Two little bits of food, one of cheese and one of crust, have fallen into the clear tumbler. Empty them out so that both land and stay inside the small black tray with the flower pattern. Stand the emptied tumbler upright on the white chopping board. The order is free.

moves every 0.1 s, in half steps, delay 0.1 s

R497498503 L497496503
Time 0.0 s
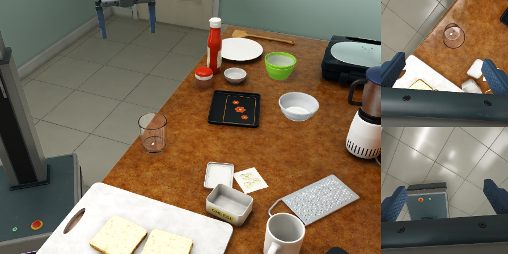C538 R298646379500600500403500477110e278625461 L463612488500600500597500524110e470519570

L498498504
L500502503499504499500
L504510504497508497500
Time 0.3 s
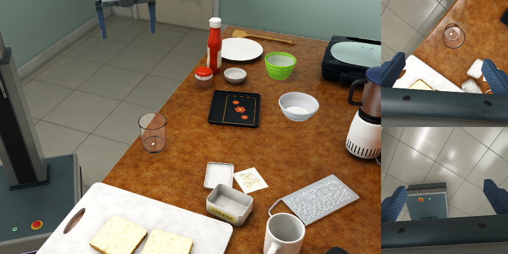C538 R298646379500600500403500477110e278625461 L464613488500600500597500523110e470519570

L510518505497516494500
L518530505496522493500
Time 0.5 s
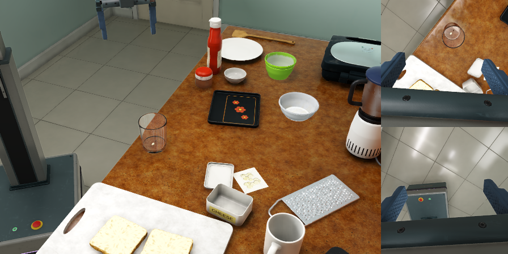C538 R298646379500600500403500477110e278625461 L464614488501600499598499520110e471520571

L524540505493530490500
L530550505493536487500
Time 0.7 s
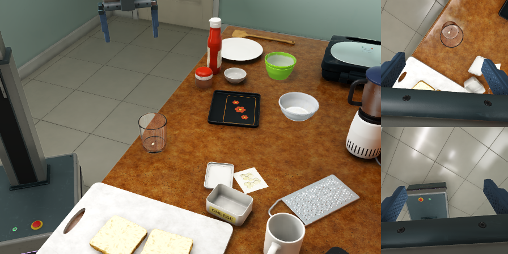C538 R298646379500600500403500477110e278625461 L466616488502600499599498515110e471521571

L532558505491542484500
L535566506491548481500
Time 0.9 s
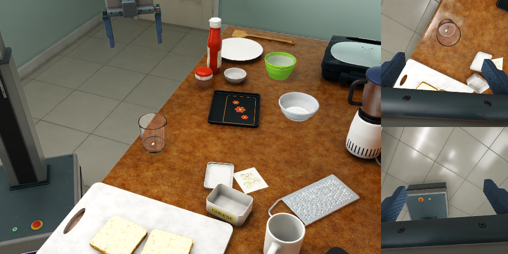C538 R298646379500600500403500477110e278625461 L468620488506600496600495505110e473526572

L537574504490554477500
L537578504490560474500
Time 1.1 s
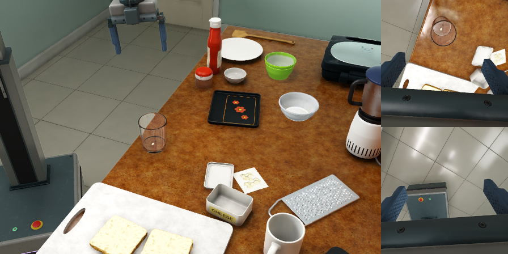C538 R298646379500600500403500477110e278625461 L471626488510599492599490491110e475532574

L534582504488564470500
L531584504488568467500
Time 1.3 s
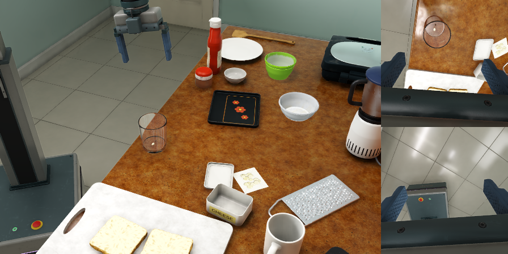C538 R298646379500600500403500477110e278625461 L475633488515598487595482475110e476540577

L527586505490570463500
L522586506492570459500e495616548
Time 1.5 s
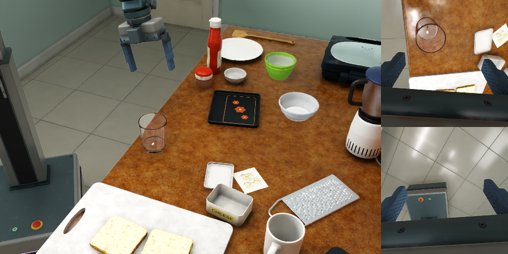C538 R298646379500600500403500477110e278625461 L477640488521596481587473458110e477550581

L514582506493572454500e487618553
L507578507493572452500e479632560
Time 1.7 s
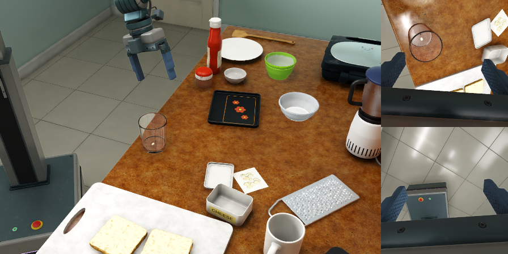C538 R298646379500600500403500477110e278625461 L479648488527593474573463443110e477559584

L501572507495570447500e466636567
L495566510496568443500e455638569
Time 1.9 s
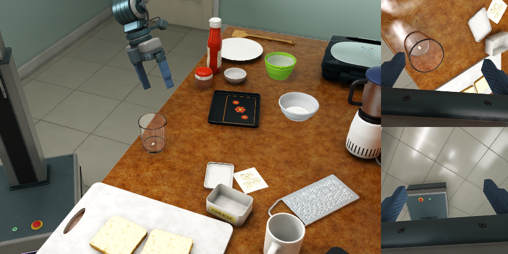C538 R298646379500600500403500477110e278625461 L480654488533588466555453431110e476569589

L487558512497566440500
L478550512499562438500
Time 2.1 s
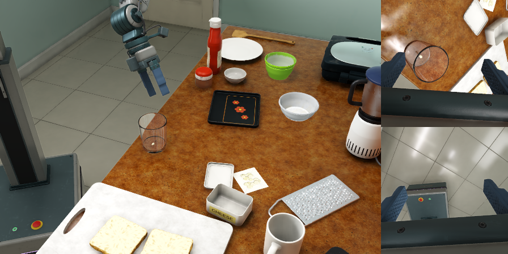C538 R298646379500600500403500477110e278625461 L480660489539582458533446423110e473579594

L474542513502558435500
L468534516504554434500
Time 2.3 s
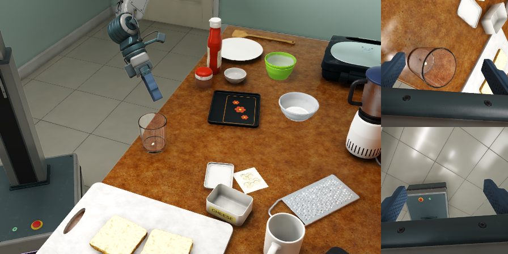C538 R298646379500600500403500477110e278625461 L478665490544575451509442419110e469589599

L464526517507550434500
L460520518510544434500
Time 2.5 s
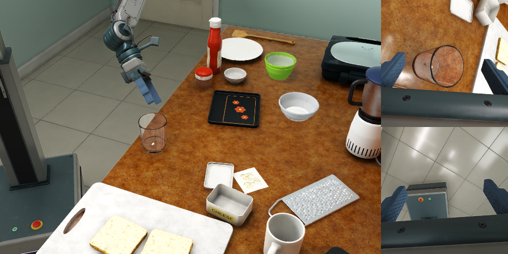C538 R298646379500600500403500477110e278625461 L476668491549567445486443419110e463599605

L458512520510538434500
L457508521511534435500
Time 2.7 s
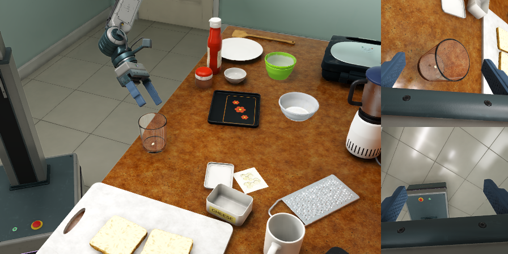C538 R298646379500600500403500477110e278625461 L473670492554559440466450420110e457607610

L455502522512530440500
L457498521513526444500
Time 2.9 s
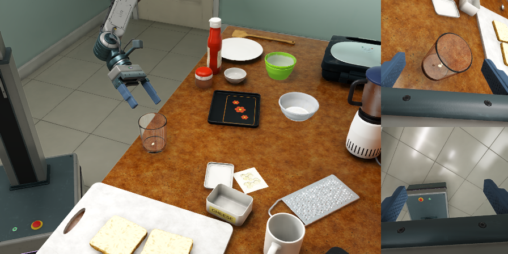C538 R298646379500600500403500477110e278625461 L470670494558551436450460423110e449615614

L460496521513522447500
L463494518513518452500
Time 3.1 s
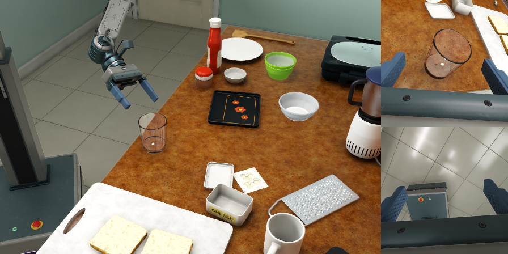C538 R298646379500600500403500477110e278625461 L466671495560545434439472426110e442620618

L465492519512514457500
L468492516510510464500
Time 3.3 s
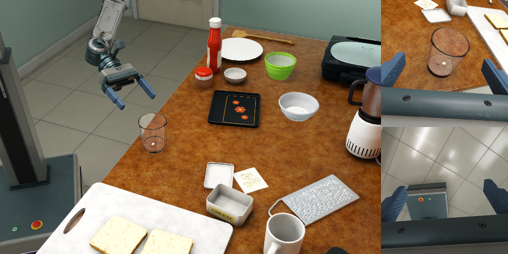C538 R298646379500600500403500477110e278625461 L463670497563539432433483428110e436624620

L474492513508508471500
L480492511506506478500
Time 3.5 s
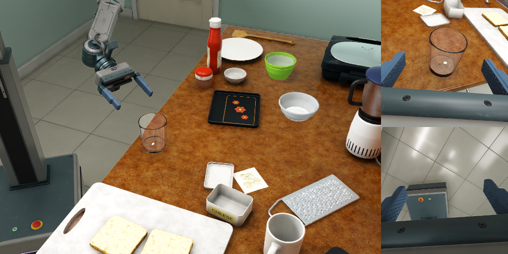C538 R298646379500600500403500477110e278625461 L461670498565534432429494430110e429628623

L486494508
L491496505502502493500
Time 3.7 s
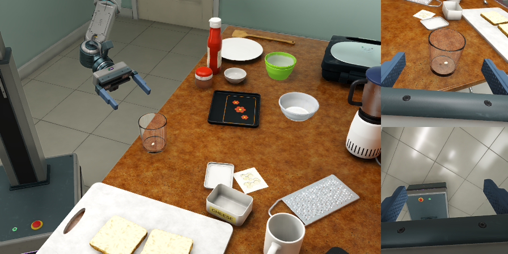C538 R298646379500600500403500477110e278625461 L460669499565532431428498431110e428628624

hold
hold
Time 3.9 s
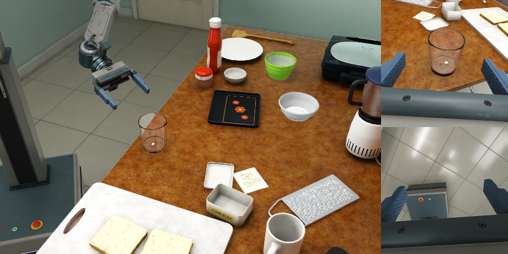C538 R298646379500600500403500477110e279625461 L459669499565531431428500431110e426629624

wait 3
L496494501
hold
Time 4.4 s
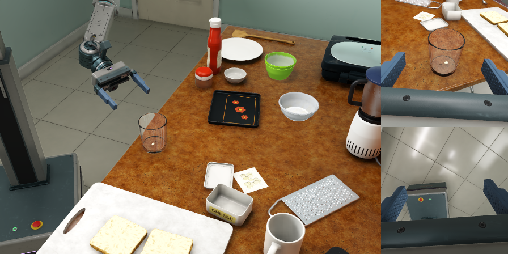C538 R298646379500600500403500477110e279625461 L459669499565531431428500431110e426629624

hold
L497496503
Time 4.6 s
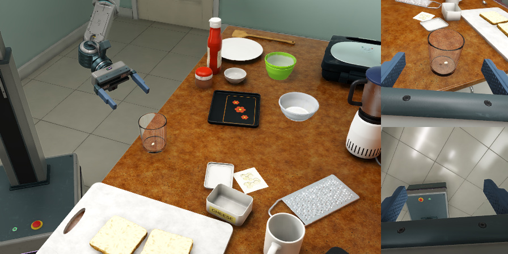C538 R298646379500600500403500477110e278625461 L459669499565531431428500431110e426629624

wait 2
L507514490
L519534477
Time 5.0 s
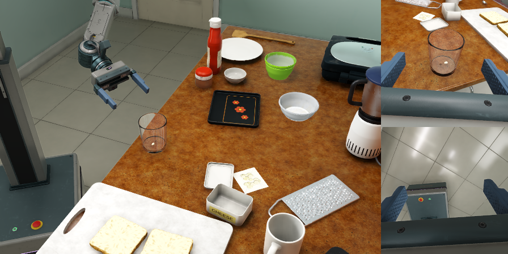C538 R298646379500600500403500477110e278625461 L459669499565531431428500431110e426629624

L533556459501500499500
L542568448
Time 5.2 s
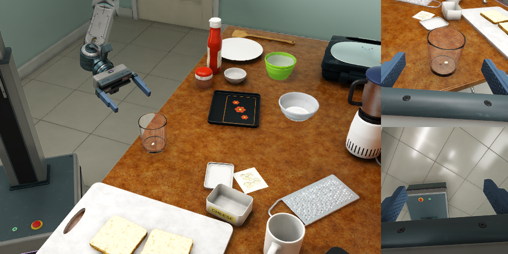C538 R298646379500600500403500477110e278625461 L461672497565531431428500431110e425631623

L549570438
L556566434
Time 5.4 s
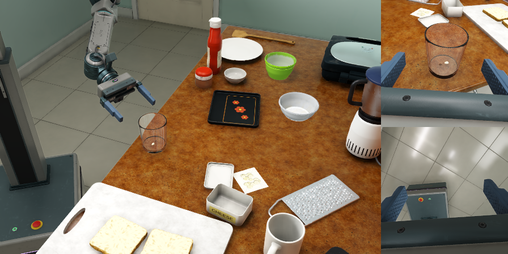C538 R298646379500600500403500477110e278625461 L464678492566531431428500431110e423635619

L559554431
L559542434
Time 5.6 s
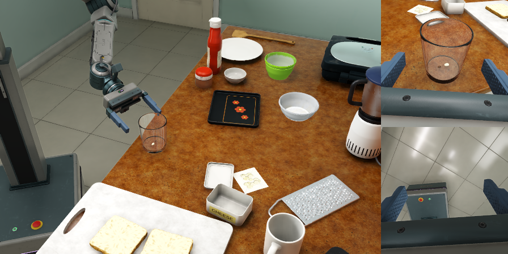C538 R298646379500600500403500477110e278625461 L469684487566531431428500431110e421640613

L552524444
L541512456
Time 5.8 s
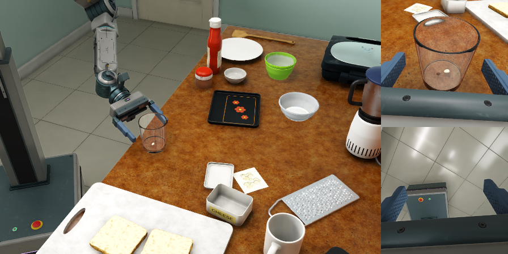C538 R298646379500600500403500477110e279625461 L474687481566531431427500431110e421644606

L525502474
hold
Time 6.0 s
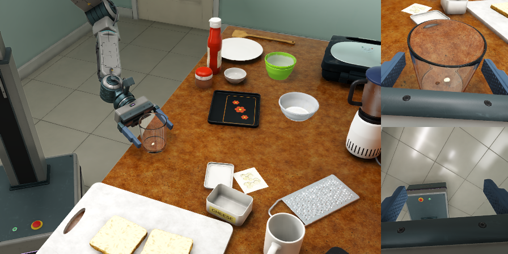C538 R298646379500600500403500477110e279625461 L478688477565531431427500431110e423646600

hold
hold
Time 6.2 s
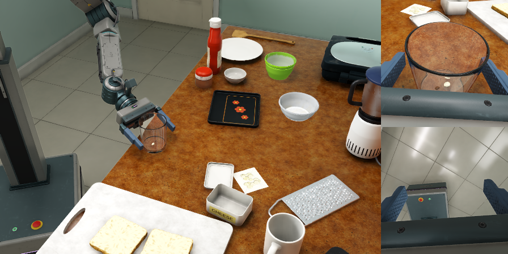C538 R298646379500600500403500477110e279625461 L478689477566531431427500431110e423646600

hold
L499498501
L499498501500500500460
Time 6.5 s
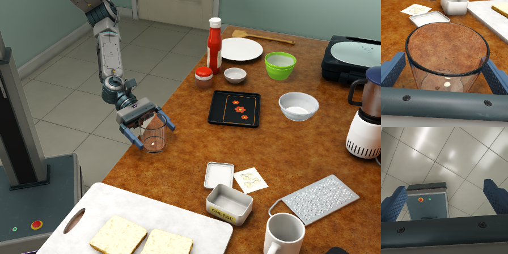C538 R298646379500600500403500477110e278625461 L479689477566531431427500431110e423646599

L499498501500500500460
L499496501500500500460
hold
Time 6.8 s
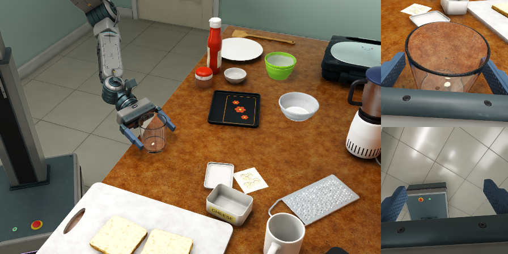C538 R298646379500600500403500477110e278625461 L479689477565531431427500431110e423646599

L499496501500500500460
L499496501500500500460
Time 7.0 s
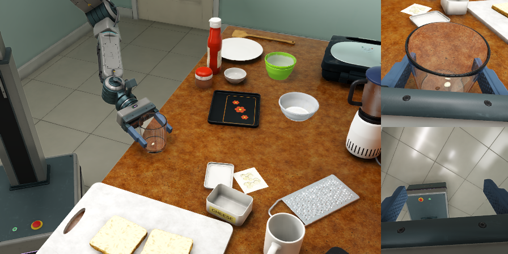C538 R298646379500600500403500477110e278625461 L479689477565531431427500431078e423646599

L499496501500500500490
L499496501500500500490
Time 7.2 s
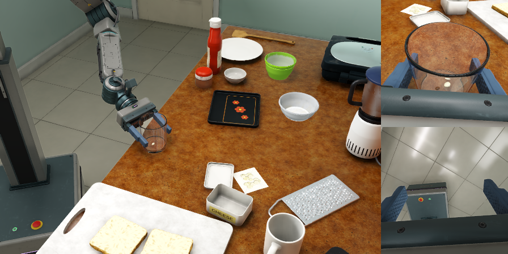C538 R298646379500600500403500477110e278625461 L479689477565531431427500431078e423646599

L497496500500500500490
hold
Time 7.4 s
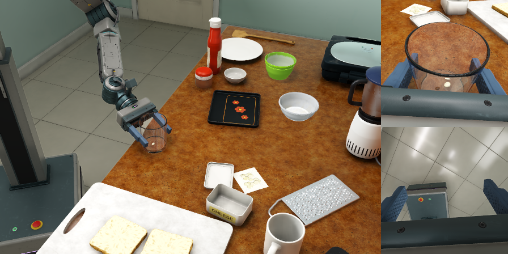C538 R298646379500600500403500477110e278625461 L479689476566531431427500431078e423646599

hold
L497496503
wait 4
L504480504500498500500
L512464508499494499500
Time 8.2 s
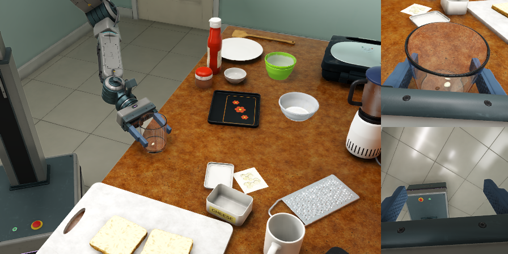C538 R298646379500600500403500477110e278625461 L479689477565531431427500431078e423646599

L531450515499490499500
L550448524499484499500
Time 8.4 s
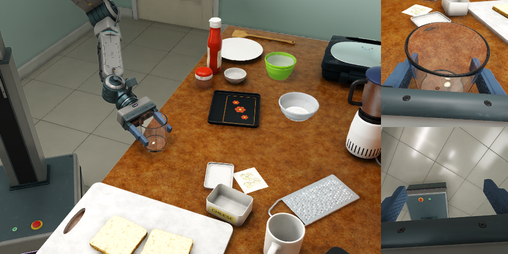C538 R298646379500600500403500477110e278625461 L479687477566531432428500430078e424645600

L572452534497482500500
L593460542497480500500
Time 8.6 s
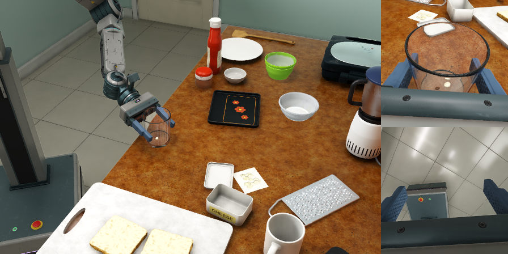C538 R298646379500600500403500477110e278625461 L483683478569531434431500428078e428642601

L609468546500480500500
L618478551500480500500
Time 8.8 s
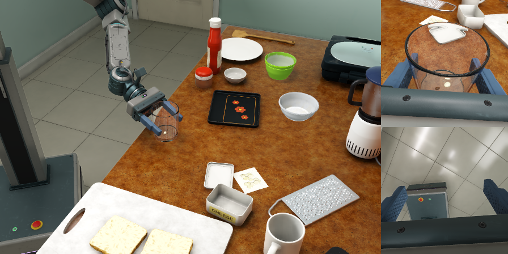C538 R298646379500600500403500477110e278625461 L490680481572531438435500424078e433638601

L623484553500482500500
L624490554499482499500
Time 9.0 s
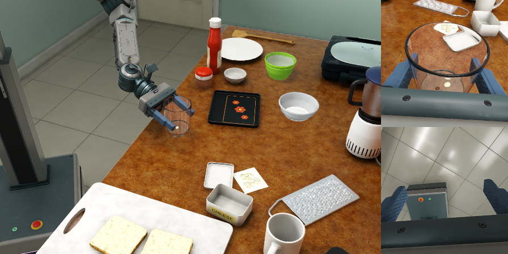C538 R298646379500600500403500477110e278625461 L499678485575531442439500421078e439633602

L624492557499482499500
L622496555501482499500
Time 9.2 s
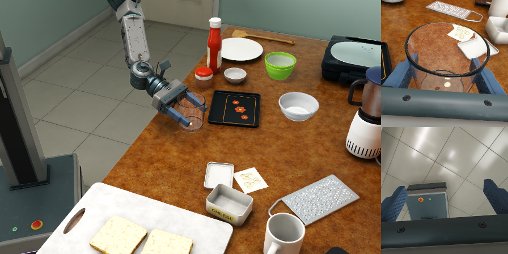C538 R298646379500600500403500477110e278625461 L510678489578531445443499418078e444629601

L621498554501482499500
L617500552500484500500
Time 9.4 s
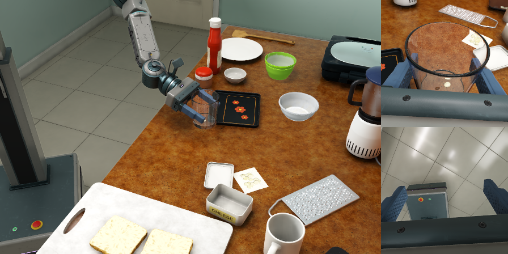C538 R298646379500600500403500477110e278625461 L520678494581531449447499415078e448625601

L602500545500486500500
L581502540500488500500
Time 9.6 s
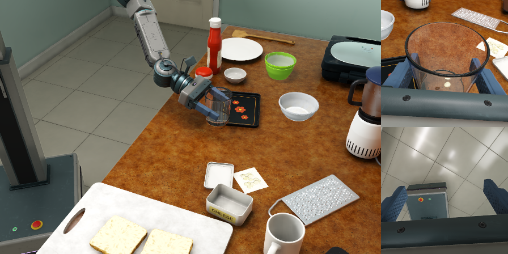C538 R298646379500600500403500477110e278625461 L530679498583531453451500413078e451623599

L549498526
L522496515
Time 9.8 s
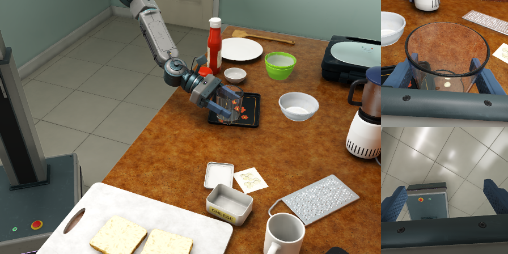C538 R298646379500600500403500477110e278625461 L538679501584531456454500411078e452622597

hold
hold
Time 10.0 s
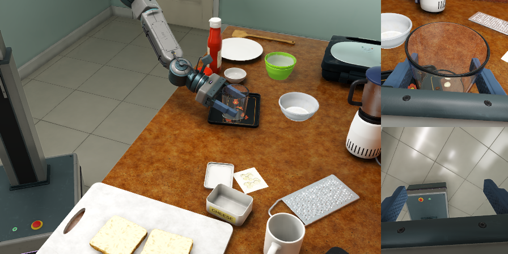C538 R298646379500600500403500477110e278625461 L541680502585531458455500410078e453622596

hold
hold
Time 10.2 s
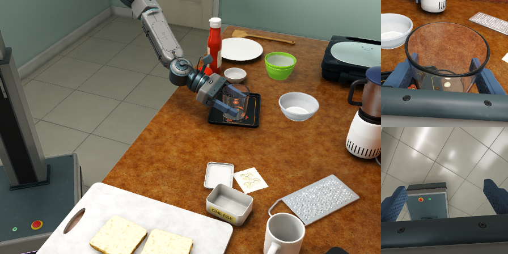C538 R298646379500600500403500477110e278625461 L541680502585531458456500410078e453622596

hold
L497494503480492508500
L497494503458484520500
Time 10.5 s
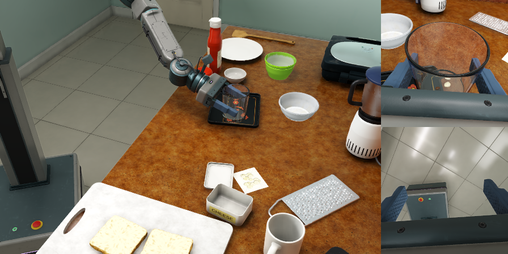C538 R298646379500600500403500477110e278625461 L541680502585531458456500410078e453622596

L497494503432476533500
L496494501416470542500
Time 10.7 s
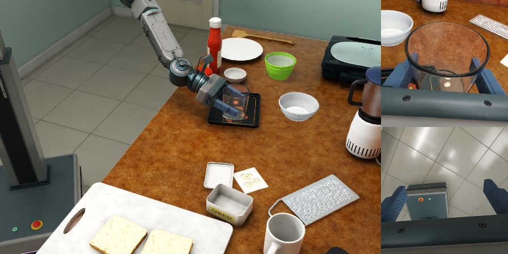C538 R298646379500600500403500477110e278625461 L541680502585531458460486409078e452622596

L496494501405466547500
L496494501401464549500
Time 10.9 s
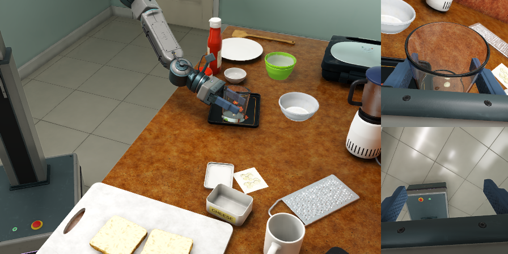C538 R298646379500600500403500477110e278625461 L541680502585531458468467411078e453622596

L497494503402464547500
L497494503408466545500
